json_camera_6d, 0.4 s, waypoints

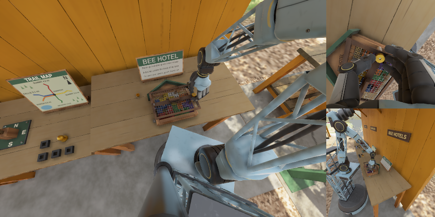R 209 -99 719, 3 45 89, 59 71 -38, 26, tips 0 -26 176, 30 19 177, 0 23 179, -30 19 177. Base. Camera 760, 0 -41 -91
{"arm": {"position": [0.209, -0.099, 0.719], "rotation": [0.805, -0.540, 0.247, 0.593, 0.710, -0.380], "gripper": 0.026, "thumb": [0.000, -0.026, 0.176], "index": [0.030, 0.019, 0.177], "middle": [0.000, 0.023, 0.179], "ring": [-0.030, 0.019, 0.177]}, "base": [0.000, 0.000, 0.000]}

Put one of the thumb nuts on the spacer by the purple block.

{"arm": {"position": [0.209, -0.101, 0.717], "rotation": [0.223, -0.886, 0.405, 0.973, 0.181, -0.140], "gripper": 0.041, "thumb": [0.000, -0.034, 0.176], "index": [0.030, 0.029, 0.178], "middle": [0.000, 0.030, 0.179], "ring": [-0.030, 0.030, 0.178]}, "base": [0.000, 0.000, 0.000]}
